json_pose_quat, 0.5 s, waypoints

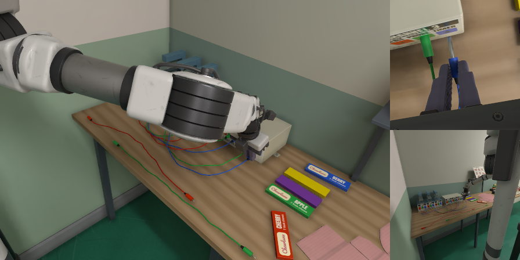R 793 -220 54, 36 0 -93, -1 -100 0, 10. Base. Camera 152 -550 631, 61 55 -58, 70 -71 6
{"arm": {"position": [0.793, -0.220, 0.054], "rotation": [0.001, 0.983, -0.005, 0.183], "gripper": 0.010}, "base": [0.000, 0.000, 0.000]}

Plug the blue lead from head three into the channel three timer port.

{"arm": {"position": [0.798, -0.220, 0.054], "rotation": [0.000, 0.984, 0.004, 0.178], "gripper": 0.000}}
